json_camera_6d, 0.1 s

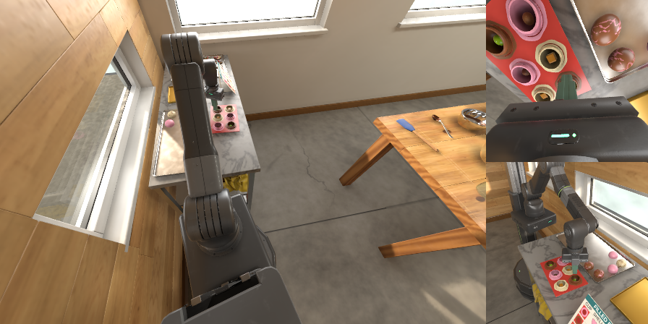R -160 -313 985, 0 57 82, -95 -25 17, 0. Base. Camera 692, 0 -56 -83
{"arm": {"position": [-0.160, -0.313, 0.985], "rotation": [-0.299, 0.787, -0.540, -0.954, -0.247, 0.169], "gripper": 0.000}, "base": [0.000, 0.000, 0.000]}

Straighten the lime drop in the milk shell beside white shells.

{"arm": {"position": [-0.160, -0.314, 0.986], "rotation": [-0.299, 0.786, -0.540, -0.954, -0.247, 0.169], "gripper": 0.000}, "base": [0.000, 0.000, 0.000]}
